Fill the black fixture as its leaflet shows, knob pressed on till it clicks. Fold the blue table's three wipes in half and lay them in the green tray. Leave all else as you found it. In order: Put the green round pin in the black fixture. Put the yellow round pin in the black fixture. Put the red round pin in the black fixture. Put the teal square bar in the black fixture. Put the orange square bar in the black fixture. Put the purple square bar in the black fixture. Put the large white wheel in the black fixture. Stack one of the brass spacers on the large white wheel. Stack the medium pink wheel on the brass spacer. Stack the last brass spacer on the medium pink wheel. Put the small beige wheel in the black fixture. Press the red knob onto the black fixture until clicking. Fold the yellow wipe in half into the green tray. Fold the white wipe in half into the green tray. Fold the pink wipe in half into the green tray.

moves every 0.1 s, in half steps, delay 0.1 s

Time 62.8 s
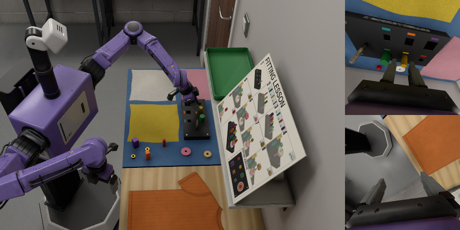C549 R442783409499600500593501462094e367734372 L536825546543590502495500600033e457756605

L422488452499500510500e496492501
L423490449499500510500e501488496
L426492445501500511500e510478486
L432496439499500510500
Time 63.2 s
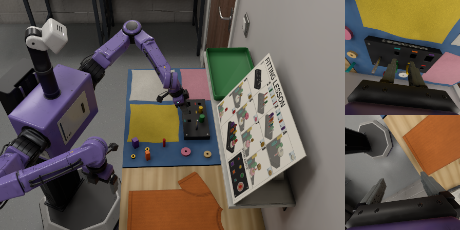C549 R442783409499600500593501462094e367734372 L523823539538592502495500600033e456756606

L440500433500500508500
L447502424500500508500
L450504421
L453504420498500506500
